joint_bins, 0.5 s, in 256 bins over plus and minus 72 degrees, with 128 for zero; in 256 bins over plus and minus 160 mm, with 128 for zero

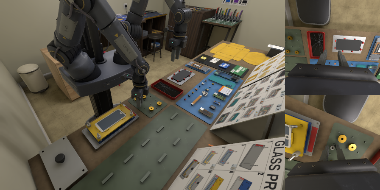R joints -23 53 5 112 -43 33 40, 375 -17 25, 0 0 -100, -44 90 0, 23. L joints 1 8 -10 120 -24 50 3, 349 301 172, 0 0 -100, 1 100 0, 35. Torso joints 511. Base. Camera 755 -377 533, -54 54 -65, 70 72 1

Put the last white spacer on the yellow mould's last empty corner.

128 128 128 128 128 128 128 22 128 128 128 128 128 128 128 81 128 128 128 128
